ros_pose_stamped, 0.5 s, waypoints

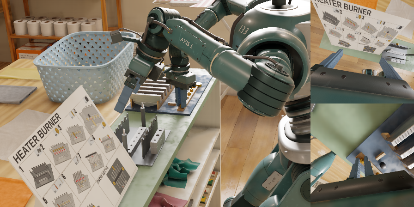R 350 -271 32, 0 0 -100, 80 -60 0, 12. L 386 337 315, 47 -3 -88, -7 -100 -1, 110. Base. Camera 88 1441 792, 19 -90 -40, -98 -18 -5
right_pose: {position: {x: 0.3500, y: -0.2705, z: 0.0322}, orientation: {x: -0.895, y: -0.446, z: -0.001, w: 0.001}}
right_gripper: {position: 0.0122}
left_pose: {position: {x: 0.3861, y: 0.3366, z: 0.3147}, orientation: {x: 0.970, y: -0.034, z: 0.242, w: 0.005}}
left_gripper: {position: 0.1100}
base: {forward: 0.0000, left: 0.0000, turn_left: 0.000}

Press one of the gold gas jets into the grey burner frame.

right_pose: {position: {x: 0.3545, y: -0.2552, z: 0.0652}, orientation: {x: -0.895, y: -0.446, z: -0.001, w: 0.001}}
right_gripper: {position: 0.0000}
